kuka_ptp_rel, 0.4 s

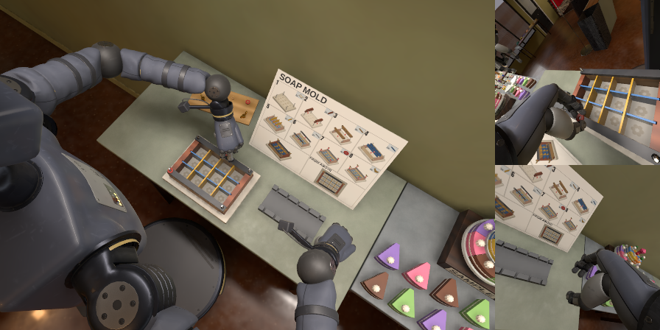R joints 99 87 -124 124 -138 44 -121, 440 -372 198, -1 0 -100, 100 -1 -1, 36, tips 15 21 125, 24 72 126, 6 72 126, -10 40 66, -21 39 59. L joints 53 28 -74 90 91 -69 -67, 433 25 118, 1 0 -100, 46 89 0, 8, tips 14 -34 124, 25 -55 126, 6 -58 125, -10 -42 56, -22 -42 51. Torso joints 878. Base. Camera 200 -334 1054, 25 28 -93, 75 -66 1

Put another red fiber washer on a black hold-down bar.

L: PTP_REL {A1 1.80, A2 -12.63, A3 -5.52, A4 -1.06, A5 0.40, A6 -9.67, A7 -10.63}
L: GRIP(0.0)
